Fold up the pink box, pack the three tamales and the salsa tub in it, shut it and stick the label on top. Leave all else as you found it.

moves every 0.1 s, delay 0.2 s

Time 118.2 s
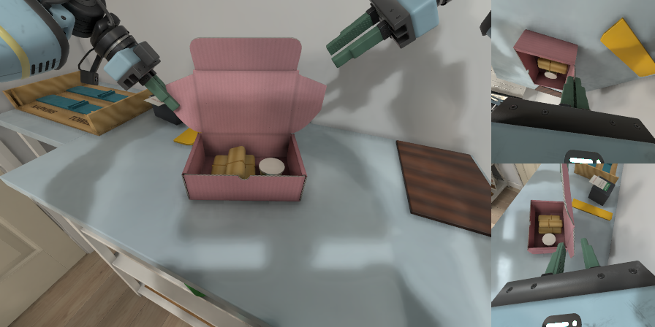C540 R540521357431570518497473596030e603524285 L462545362559581499500501600002e404517291 E500540

R505525510483503489500
R502522507489502492500
R500511503
R501503501499501499500
hold
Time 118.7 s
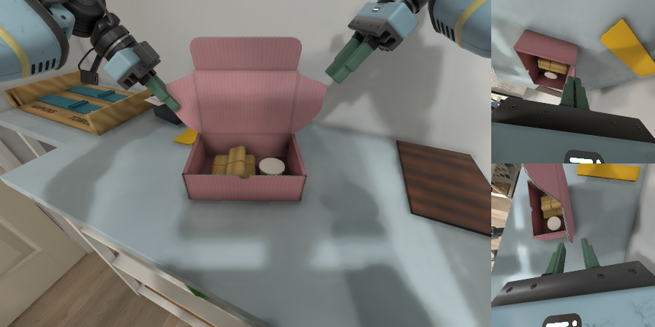C540 R544531361445584498500502600030e582516291 L462545362559581499500502600002e405517291 E500540

hold
hold
hold
R494509498500503500500 L500502500499500500504
R488519494500506500500
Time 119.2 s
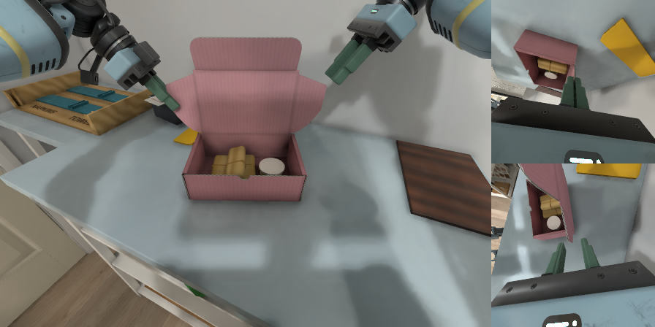C540 R544532361445584498500502600030e582516292 L462545362559581499500501600002e405517291 E500540

R486524495
R486521498500502500493e511512499
R490513500
R496505500500500500493
R500501500
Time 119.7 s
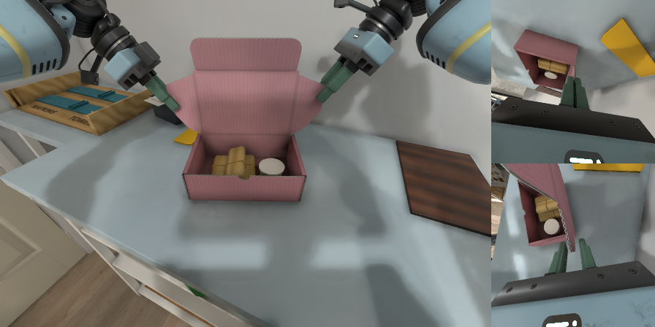C540 R538541359446584502506502600023e590524291 L462545362559581499500502600002e405517291 E500540

R500500500500500501494
hold
R500500500500500500497
hold
R500500500500500500497
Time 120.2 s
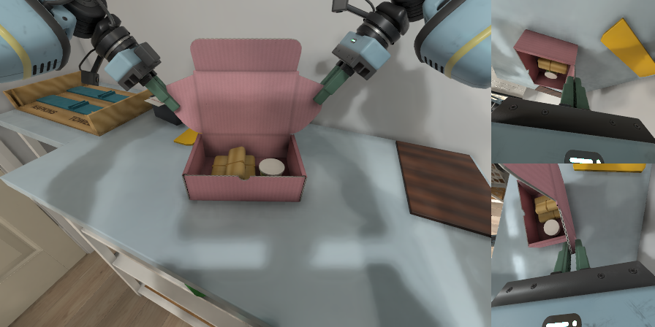C540 R538542359445584502506502600005e591525291 L462545362559581499500502600002e405517291 E500540

hold
R500500500500501500500 L500502500500499500500
R499501496501510499500 L500502496501490500500
R499502491502521499500 L500502492501480500500
R497502487502528500504 L502502489501473500500
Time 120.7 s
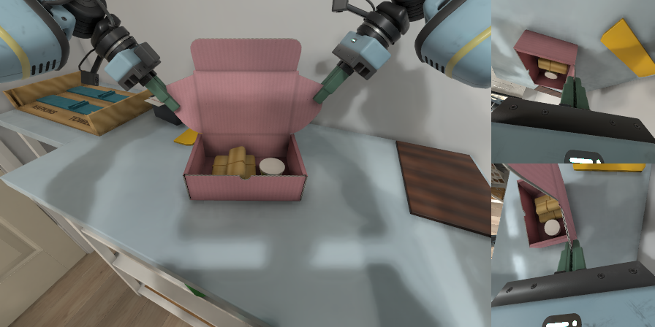C540 R538542359446584503509502600002e591525291 L462545362559581500497501600002e404517291 E500540

R495502487501530500500e529497483 L503502488500470500500
R493502488499532500500 L505503488499468500500e482478477
R492502489499532500500 L507503488498467500500
R491502490500531500500 L508503489499468500500
R490502490501531500500 L509503489500469500500
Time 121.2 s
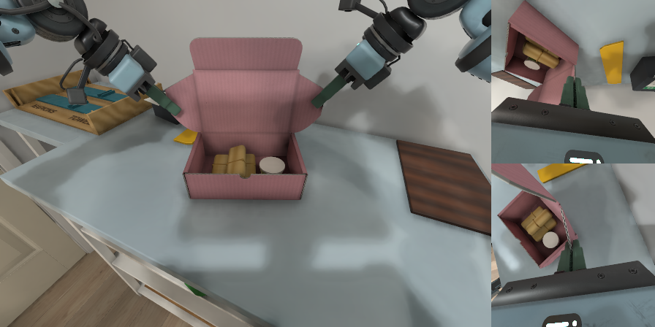C540 R536542353456583533560500580002e608525282 L463545356550580532447499585002e388510279 E500540

R489502492501530500500 L510504491500470500500
R488502493500528501500 L510504493500471500500e520477498
R487503494501528501500 L511504494500472500500e520489506
R487503494502529501500 L511505495501471499500e521498513
R486504494504528502500 L512506495503471498500e522503517
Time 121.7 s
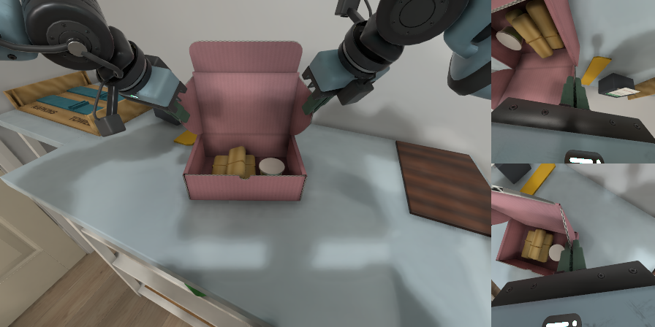C540 R530543348480581555593499536002e607518281 L468546350526578557410498543002e393494272 E500540

R487505494506526503500 L511507495506473497500e522507519
R489507493509521503500 L510509495509478497500e517512519
R492510491513514502500 L507511494512485497500e510518518
R495513490517508501500 L503514493517492498500e501524517
R497516488521503500500 L501517493520497499500e497531518
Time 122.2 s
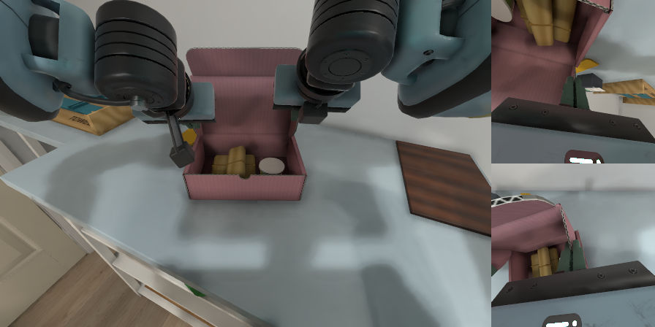C540 R525545344507571570599502489002e596512285 L474548347498567574400501496002e403495279 E500540

R499518489522498498500 L499518493522501500500e495532516
R502519490522494496500 L497518494522506502500e493525510
R502514493516493495500 L497513496516507503500e495516505
R501507497507496497500 L499507498e496507502
hold
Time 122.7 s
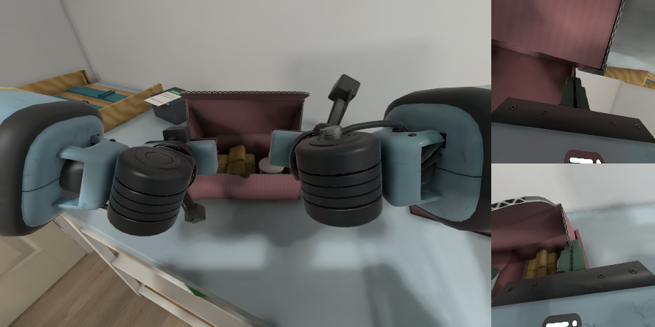C540 R525553338507537593600504492002e596516286 L473555342500531595400503499002e402508287 E500540

hold
R499501500499500500534
hold
hold
hold
